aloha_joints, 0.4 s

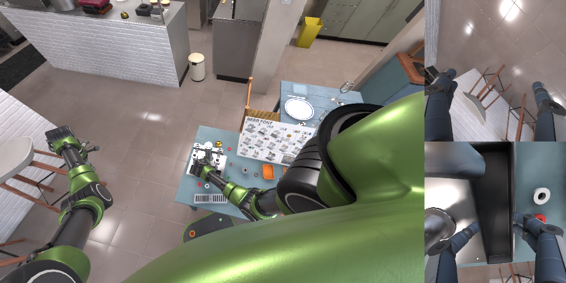R joints -24 -2 70 -41 -55 -99, 438 -121 812, -2 2 -100, -80 60 3, 52, tips 0 -34 145, 12 36 146, -12 36 146. L joints 18 36 57 -13 -103 -16, 687 443 1044, 45 16 -88, -89 4 -45, 126, tips 0 75 145, 12 -74 147, -12 -74 147. Torso joints 830. Base. Head -23 60. Camera 94 -25 1819, 46 -20 -87, -40 -92 0
[0.310, 0.635, 0.989, -0.220, -1.795, -0.282, 1.00, 0.000, 0.075, 0.145, 0.012, -0.074, 0.147, -0.012, -0.074, 0.147, -0.422, -0.028, 1.228, -0.719, -0.960, -1.724, 0.42, 0.000, -0.034, 0.145, 0.012, 0.036, 0.146, -0.012, 0.036, 0.146, 0.830, 0.000, 0.000, 0.000, -0.409, 1.047]

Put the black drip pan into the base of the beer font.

[0.309, 0.639, 0.980, -0.220, -1.792, -0.281, 1.00, 0.000, 0.075, 0.145, 0.012, -0.074, 0.147, -0.012, -0.074, 0.147, -0.434, -0.012, 1.196, -0.737, -0.954, -1.697, 0.30, 0.000, -0.019, 0.142, 0.012, 0.022, 0.144, -0.012, 0.022, 0.144, 0.830, 0.000, 0.000, 0.000, -0.409, 1.047]
